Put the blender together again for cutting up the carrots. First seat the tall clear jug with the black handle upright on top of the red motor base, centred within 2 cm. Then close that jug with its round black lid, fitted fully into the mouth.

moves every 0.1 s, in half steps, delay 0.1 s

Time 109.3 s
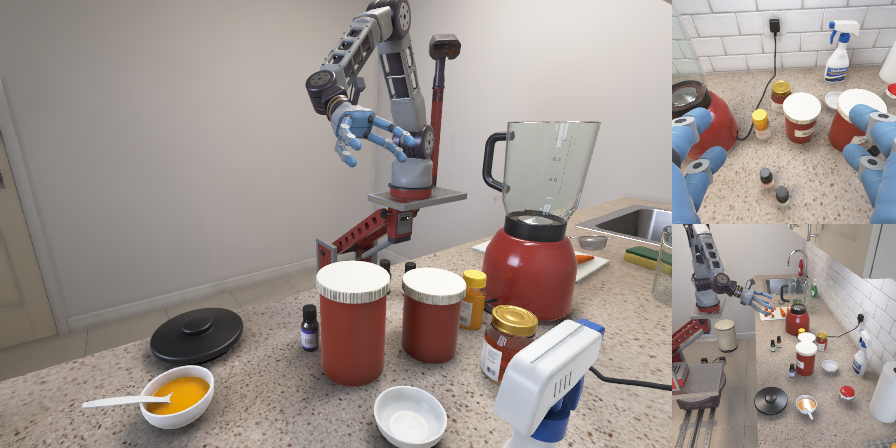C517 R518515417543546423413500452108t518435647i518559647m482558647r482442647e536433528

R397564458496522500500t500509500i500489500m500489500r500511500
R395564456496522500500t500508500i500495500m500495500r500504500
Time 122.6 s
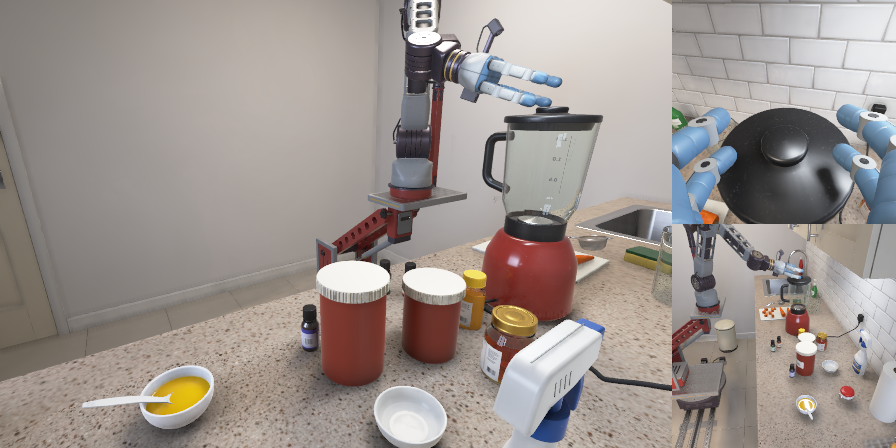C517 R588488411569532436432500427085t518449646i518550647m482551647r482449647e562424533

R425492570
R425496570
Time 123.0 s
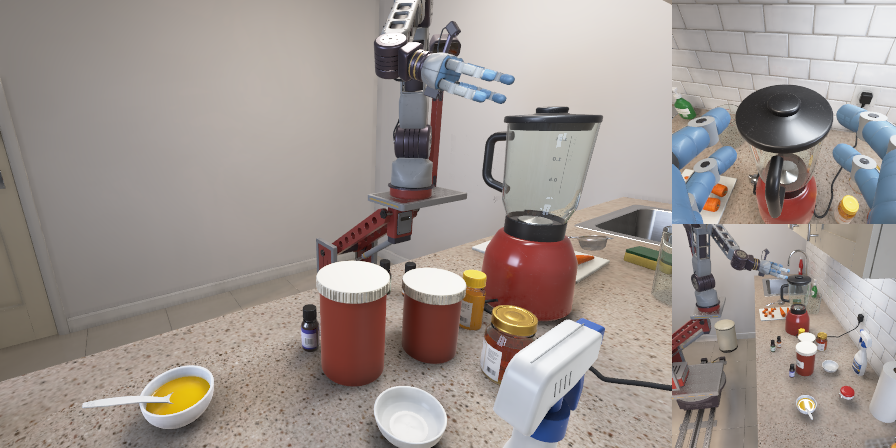C517 R572485425569532435432500427085t518449646i518550647m482551647r482449647e559421543

R456502539
R476500523
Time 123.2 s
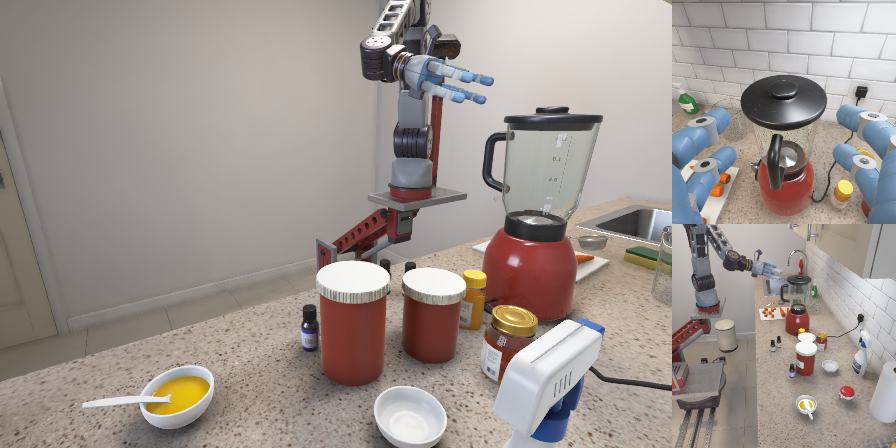C517 R566485431569532435432500427085t518449646i518550647m482551647r482449647e557420546

R491500509
hold
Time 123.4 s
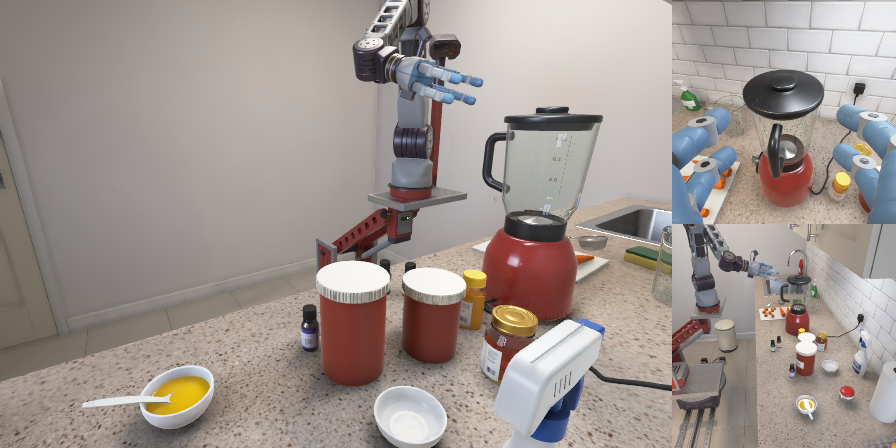C517 R563486434569532435432500427085t518449646i518550647m482551647r482449647e557419547

hold
hold
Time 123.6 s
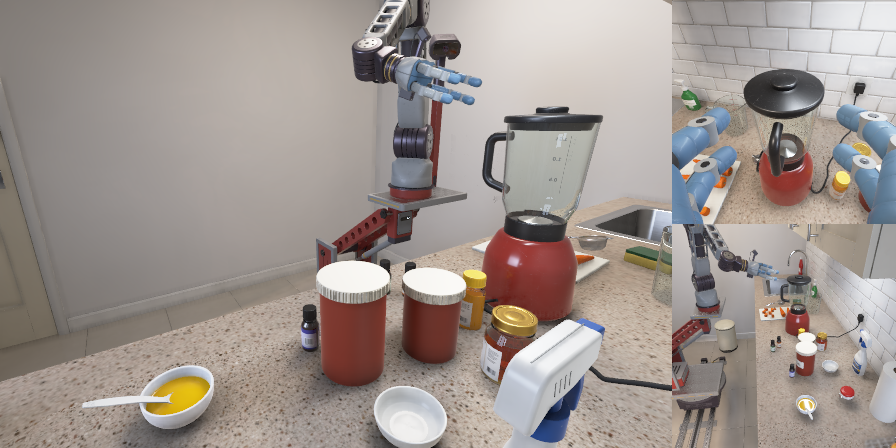C517 R563486434569532436432500427085t518449646i518550647m482551647r482449647e557419547

hold
hold
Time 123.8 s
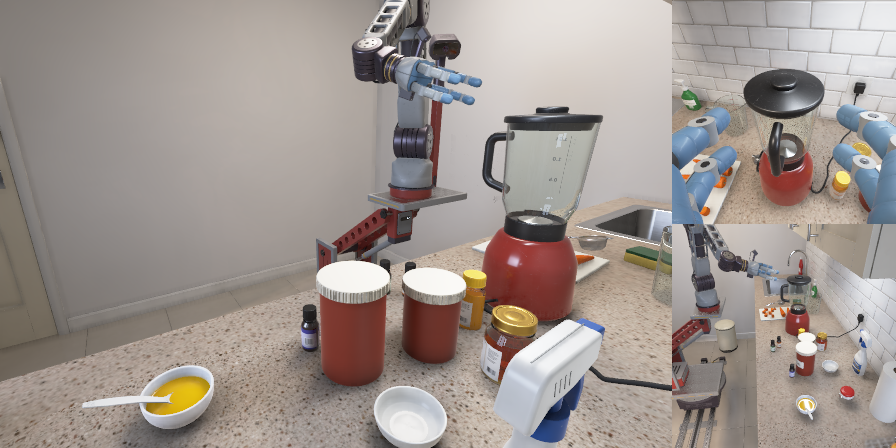C517 R563486434569532436432500427085t518449646i518550647m482551647r482449647e557419547

hold
hold
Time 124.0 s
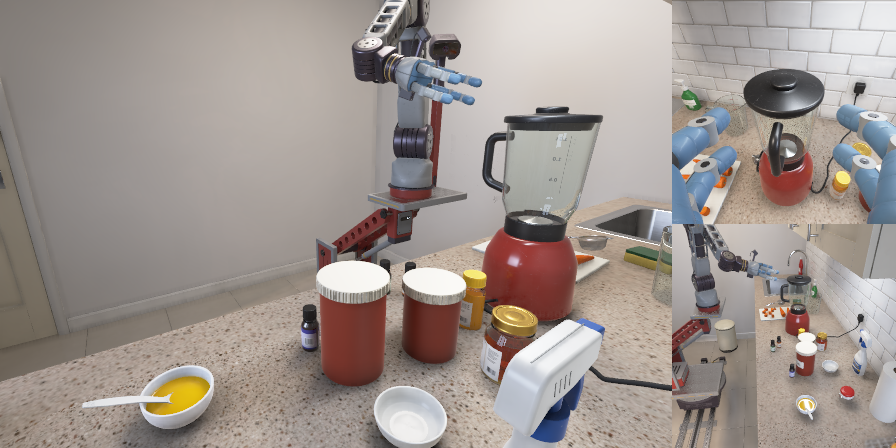C517 R563486434569532436432500427085t518449646i518550647m482551647r482449647e557419547

hold
hold
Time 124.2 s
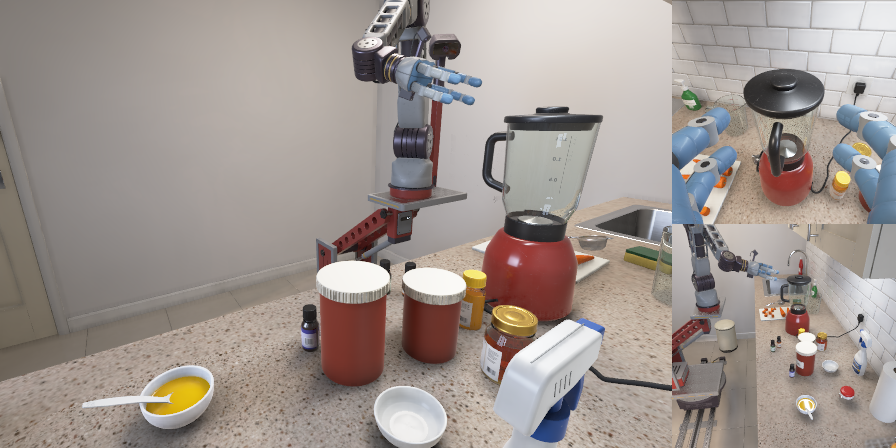C517 R563486434569532436432500427085t518449646i518550647m482551647r482449647e557419547

done
